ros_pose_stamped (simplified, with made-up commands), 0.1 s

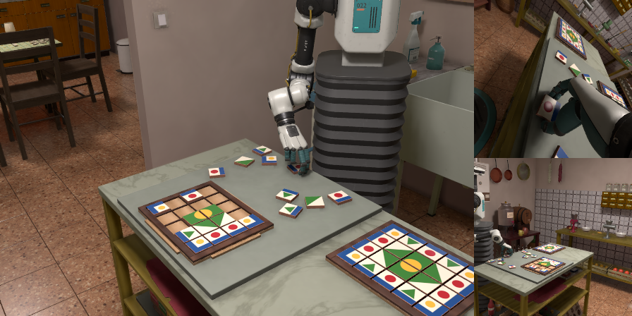R 308 -192 31, 0 0 -100, 84 55 0, 57, tips 15 11 124, 24 82 126, 6 84 126, -10 40 66, -21 39 60. Base. Camera 1690 -73 751, -87 -20 -45, -21 98 -3
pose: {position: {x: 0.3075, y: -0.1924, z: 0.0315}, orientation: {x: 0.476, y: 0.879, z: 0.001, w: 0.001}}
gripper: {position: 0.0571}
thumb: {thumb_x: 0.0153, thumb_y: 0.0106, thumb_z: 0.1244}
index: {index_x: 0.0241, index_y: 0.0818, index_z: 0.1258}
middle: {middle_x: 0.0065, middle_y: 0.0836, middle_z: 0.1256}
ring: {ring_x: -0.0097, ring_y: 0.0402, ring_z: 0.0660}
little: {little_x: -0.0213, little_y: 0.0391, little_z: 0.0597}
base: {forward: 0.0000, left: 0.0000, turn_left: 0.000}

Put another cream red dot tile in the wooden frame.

pose: {position: {x: 0.3076, y: -0.1926, z: 0.0317}, orientation: {x: 0.476, y: 0.879, z: 0.001, w: 0.001}}
gripper: {position: 0.0477}
thumb: {thumb_x: 0.0153, thumb_y: 0.0156, thumb_z: 0.1244}
index: {index_x: 0.0241, index_y: 0.0768, index_z: 0.1258}
middle: {middle_x: 0.0065, middle_y: 0.0786, middle_z: 0.1256}
ring: {ring_x: -0.0098, ring_y: 0.0403, ring_z: 0.0659}
little: {little_x: -0.0208, little_y: 0.0391, little_z: 0.0593}
base: {forward: 0.0000, left: -0.0001, turn_left: 0.000}
